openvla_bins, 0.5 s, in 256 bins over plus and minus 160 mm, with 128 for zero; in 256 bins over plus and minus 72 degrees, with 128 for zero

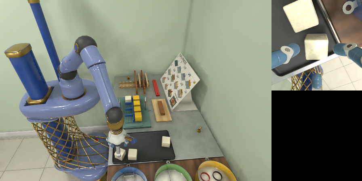R -87 301 830, 2 79 61, -82 37 -45, 61, tips 0 -39 147, 33 19 147, -33 19 147. Base. Camera 817, -2 -80 -60

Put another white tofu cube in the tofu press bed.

129 134 132 128 128 128 109 128 128 128 128 128 128 128 128 128 128 128 128
